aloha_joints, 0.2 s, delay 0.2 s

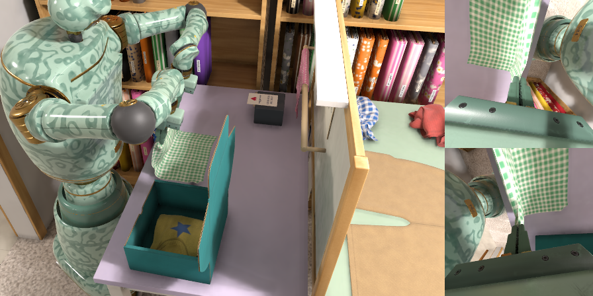R joints 120 20 -106 122 -93 87 -21, 330 -48 153, -20 -2 -98, 98 0 -20, 2. L joints 102 44 -89 133 138 -109 35, 328 144 153, -20 -3 -98, -98 0 20, 3. Torso joints 250. Base. Camera 675 -936 944, -12 74 -66, 99 17 0
[1.784, 0.765, -1.546, 2.321, 2.416, -1.903, 0.606, 0.02, 2.096, 0.349, -1.852, 2.129, -1.622, 1.515, -0.366, 0.02, 0.250, 0.000, 0.000, 0.000]

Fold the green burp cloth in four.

[1.755, 0.764, -1.559, 2.316, 2.374, -1.901, 0.599, 0.04, 2.071, 0.342, -1.870, 2.115, -1.638, 1.497, -0.376, 0.03, 0.250, 0.000, 0.000, 0.000]
